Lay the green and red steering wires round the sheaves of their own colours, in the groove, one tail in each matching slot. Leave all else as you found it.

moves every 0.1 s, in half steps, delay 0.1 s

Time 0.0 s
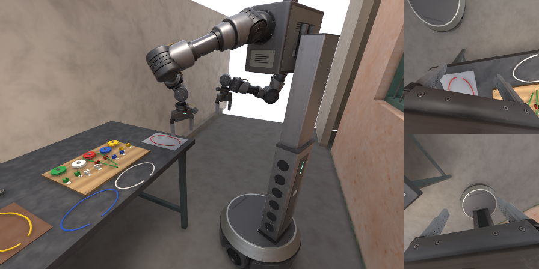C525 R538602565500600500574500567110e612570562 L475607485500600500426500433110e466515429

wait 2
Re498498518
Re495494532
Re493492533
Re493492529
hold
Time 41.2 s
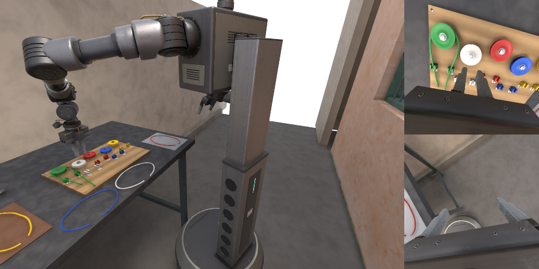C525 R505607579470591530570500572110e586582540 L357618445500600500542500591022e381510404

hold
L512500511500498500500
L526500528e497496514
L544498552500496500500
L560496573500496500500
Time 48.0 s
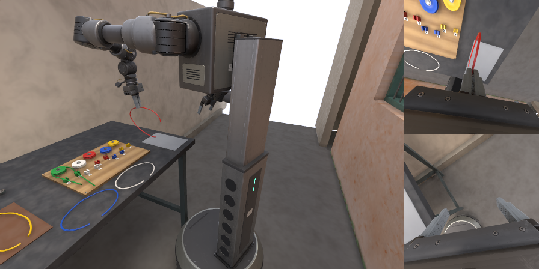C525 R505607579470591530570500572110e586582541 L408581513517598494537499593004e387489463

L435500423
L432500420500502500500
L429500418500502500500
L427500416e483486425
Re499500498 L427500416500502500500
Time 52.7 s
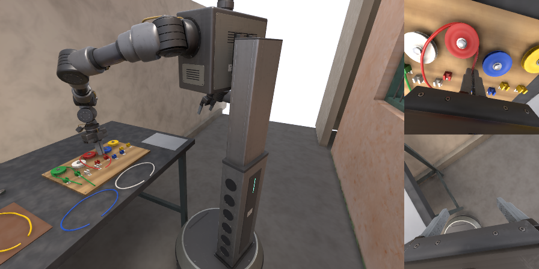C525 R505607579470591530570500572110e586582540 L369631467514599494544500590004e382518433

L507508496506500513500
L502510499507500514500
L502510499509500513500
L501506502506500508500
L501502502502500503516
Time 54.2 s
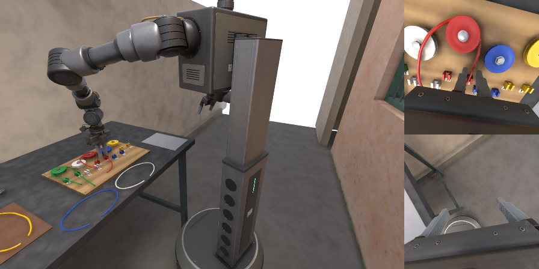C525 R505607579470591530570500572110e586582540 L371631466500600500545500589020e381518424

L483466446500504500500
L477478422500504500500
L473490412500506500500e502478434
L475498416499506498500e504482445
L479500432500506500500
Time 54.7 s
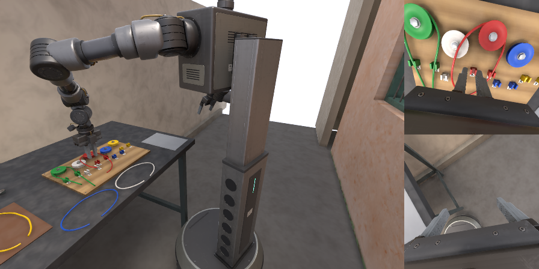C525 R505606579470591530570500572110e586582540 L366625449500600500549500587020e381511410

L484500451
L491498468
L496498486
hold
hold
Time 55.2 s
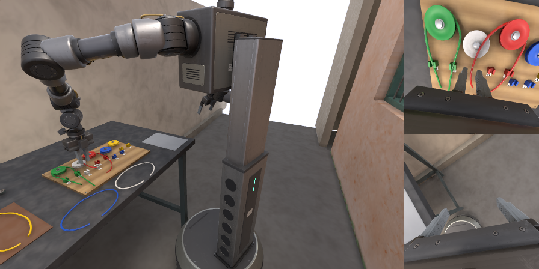C525 R505607579470591530570500572110e586582540 L363625440500600500551500586020e382509402

hold
L500500500
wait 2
L503512501
L503524501500502500500
L502528499
L500522500
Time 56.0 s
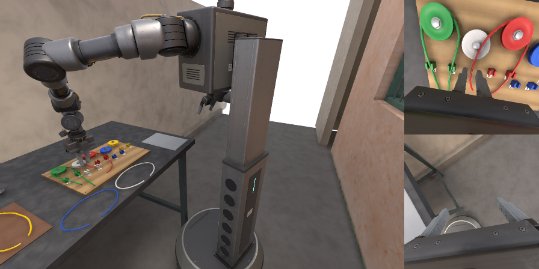C525 R505607579470591530570500572110e586582540 L363628440500600500551500586020e382511403

L500512500
hold
hold
L500500500500500500480
L500500500
hold
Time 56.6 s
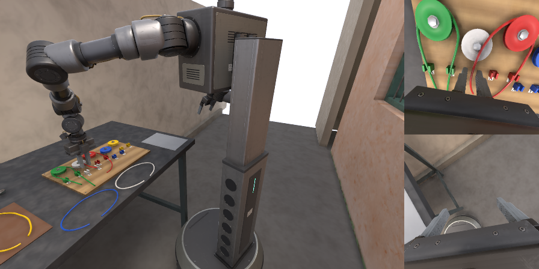C525 R505607579470591530570500572110e586582540 L363631440500600500551500586020e382513404

hold
hold
hold
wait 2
L513498508498496501500
L527498516498492501500
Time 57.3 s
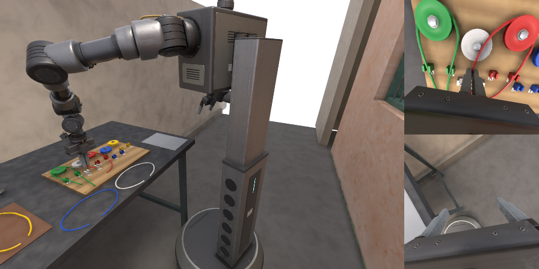C525 R505607579470591530570500572110e586582540 L363631440500600500551500586004e382513404

L538498525500488500500
L542500527500486500500
L541500526499488498500
L537500523499488498500
L530500521500490500500
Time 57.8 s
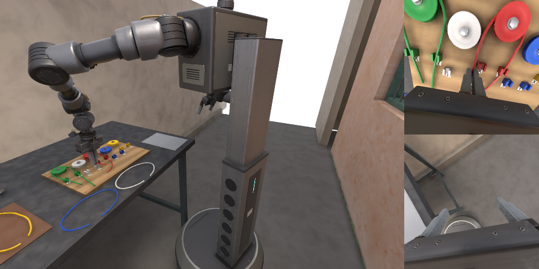C525 R505607579470591530570500572110e586582540 L372630446500600499543501590004e382514406

L523500516500492500500
L513500508
L507500503
hold
hold
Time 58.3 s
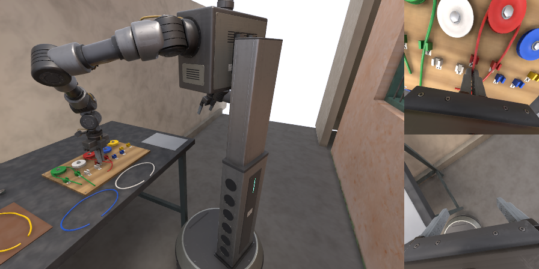C525 R505607579470591530570500572110e586582540 L377631449500600499537501593004e382515408

hold
L501504497502500499500
L499508496
L501510497501502497500
L502512499498504494500
L502510499498506494500e498504518
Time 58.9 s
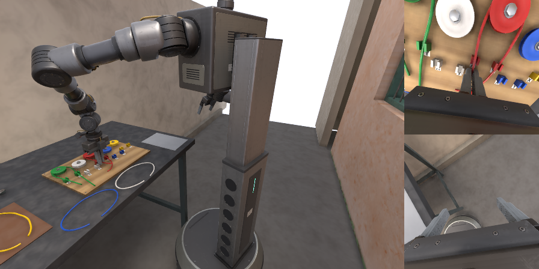C525 R505607579470591530570500572110e586582540 L377632449502600500538499593004e382516408

L501506497497508495500
L500502500498506497500
L500500500499502498510
L500500500500500500509
hold
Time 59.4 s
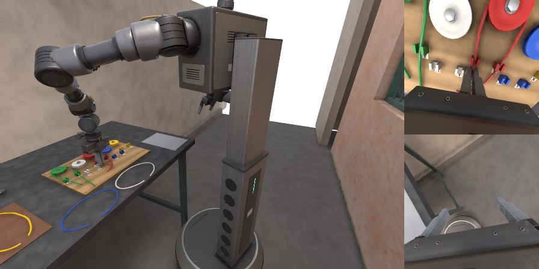C525 R505607579470591530570500572110e586582540 L377634448505600498542500591006e382517411

hold
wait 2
L501500502501492502500
L502500503502480506507
L503498505502472506500
L504498507502470506500
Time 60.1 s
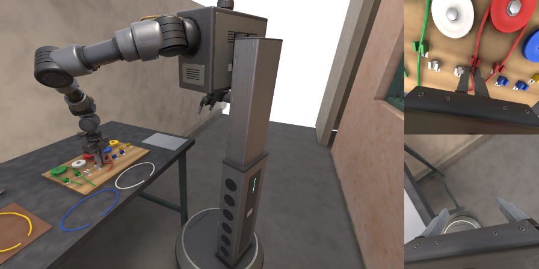C525 R505607579470591530570500572110e586582540 L377634449503600499536500593013e382517410

L504498507501472504500
L502492503501480502510
L495458503
L482422495498502501500
L455406494498518501500
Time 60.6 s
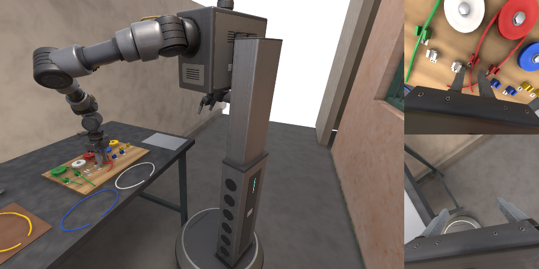C525 R505607579470591530570500572110e586582540 L378631451501600501517499599030e382516408

L435418495499530498500
L422426499499536498500e493448500
L428436500500532500500e493452504
L457460500500520500500e497472502
L484486498
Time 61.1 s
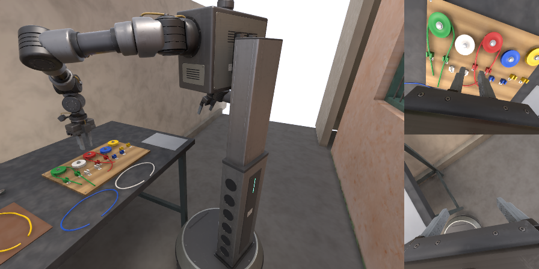C525 R505607579470591530570500572110e586582540 L362609449500600500539499592030e380502404

L499498498
hold
hold
hold
hold
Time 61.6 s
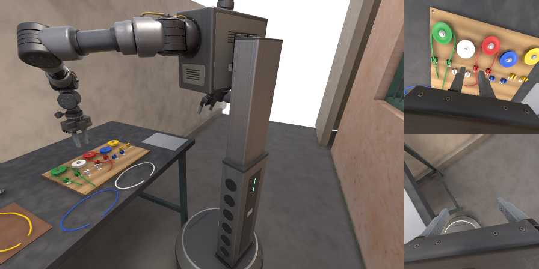C525 R505607579470591530570500572110e586582540 L360608449500600500542500591030e380501405

hold
hold
hold
hold
hold
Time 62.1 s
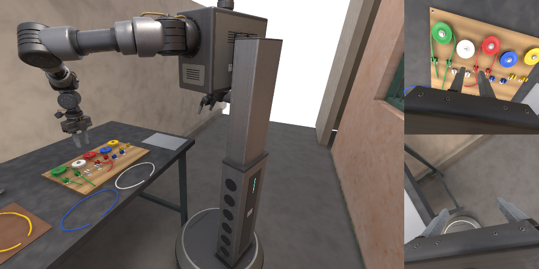C525 R505607579470591530570500572110e586582540 L360608449500600500542500591030e380501405

hold
hold
hold
hold
hold
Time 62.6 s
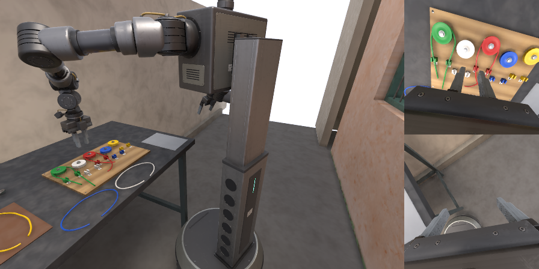C525 R505607579470591530570500572110e586582540 L360608449500600500542500591030e380501405

done
